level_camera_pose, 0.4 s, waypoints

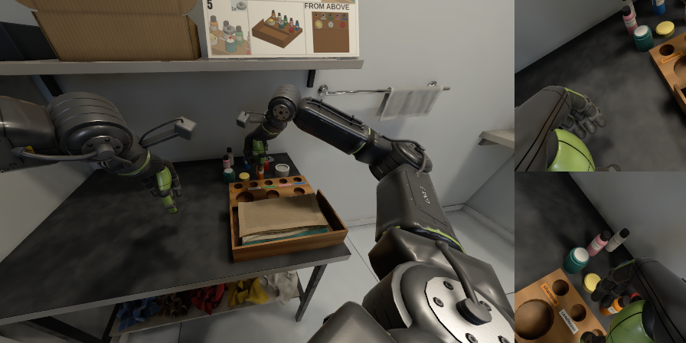R -6 304 469, 1 100 -9, -55 8 83, 35, tips 15 21 124, 23 71 125, 6 71 125, -10 40 66, -21 39 60. L -192 284 285, 14 99 -10, 32 -14 -94, 46, tips 15 -16 124, 21 -77 125, 4 -78 125, -13 -78 122, -28 -80 109. Base. Head -33 35. Camera 444, 0 58 81, 100 0 0
R499576367501600491445508583035t500500500i500500500m500500500r500500500l500500500 L452571321514599490532486406046t500500500i500500500m500500500r500500500l500500500 B500500500 E500500

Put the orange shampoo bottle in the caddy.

R503582391500600500465500594035t500501501i501500501m500500501 Li500499499l500501500 E501500
